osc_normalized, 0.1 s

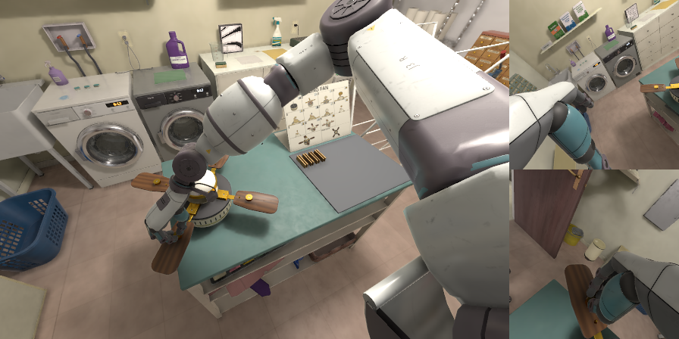R 496 70 127, 1 0 -100, -18 98 0, 2, tips 22 49 150, 33 69 153, 9 74 154. L 454 477 558, 0 0 -100, -100 0 0, 119, tips 21 14 152, 30 -130 154, 6 -130 154. Base. Head -25 46. Camera 151 -34 684, 63 -29 -72, -42 -91 0

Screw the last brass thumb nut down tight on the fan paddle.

[0.000, 0.000, 0.000, 0.000, 0.000, 0.000, 0.50, -0.001, -0.013, 0.000, 0.004, 0.010, -0.001, -0.002, 0.007, 0.003, 0.000, 0.000, 0.000, 0.000, 0.000, 0.000, -1.00, 0.000, 0.000, 0.000, 0.000, 0.000, 0.000, 0.000, 0.000, 0.000, 0.000, 0.000, 0.000, 0.000, 0.000]
